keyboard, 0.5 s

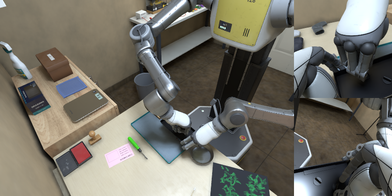R 96 701 490, -2 100 5, 99 2 -17, 8, tips 16 33 135, 17 68 136, 7 47 79, -11 44 71. L 143 717 456, -26 89 38, 77 -4 63, 82, tips 11 -2 134, 26 -100 135, 7 -100 135, -11 -47 60. Base. Camera 777, -6 70 71, 100 8 0

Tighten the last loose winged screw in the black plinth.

R> d1 f7 w1 i1 q49 l3 L> x15
